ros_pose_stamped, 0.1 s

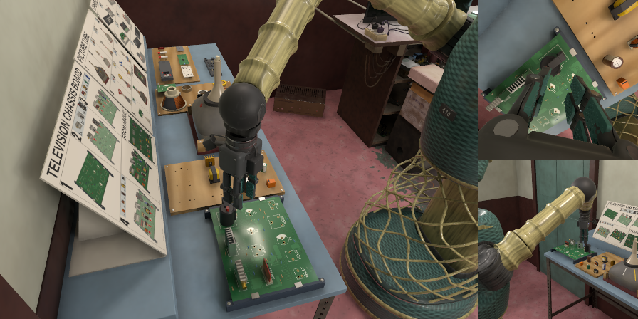R 821 164 114, 1 1 -100, -75 -66 -1, 34. Camera 913 667 658, -13 -75 -65, -99 16 2
pose: {position: {x: 0.8207, y: 0.1635, z: 0.1135}, orientation: {x: -0.910, y: 0.415, z: -0.002, w: 0.004}}
gripper: {position: 0.0340}

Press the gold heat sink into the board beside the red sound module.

pose: {position: {x: 0.8343, y: 0.1053, z: 0.1131}, orientation: {x: -0.953, y: 0.304, z: -0.002, w: 0.002}}
